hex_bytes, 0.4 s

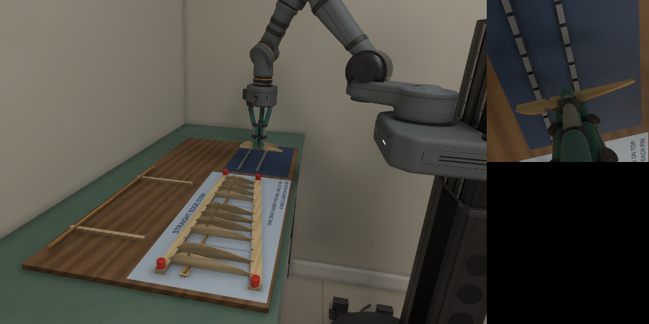R 66 347 1153, -1 100 1, 95 0 31, 8. Base. Camera 1224, 1 34 94, 100 -4 0

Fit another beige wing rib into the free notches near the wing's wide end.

3B25877FE800800800F32800800800
